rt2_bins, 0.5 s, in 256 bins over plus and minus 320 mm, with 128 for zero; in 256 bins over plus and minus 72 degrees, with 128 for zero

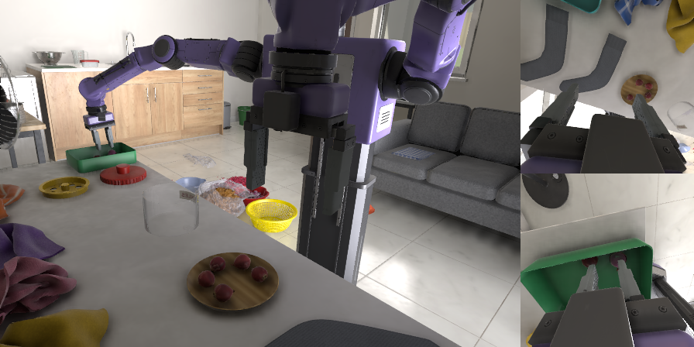R 236 -803 835, -10 2 -99, -98 19 10, 36. L 624 241 1074, 0 0 -100, 0 -100 0, 94. Base. Camera 963 430 1234, -77 -54 -35, -58 81 5

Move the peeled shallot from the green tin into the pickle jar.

0 124 129 128 129 131 128 157 128 128 128 128 128 128 0 128 128 128
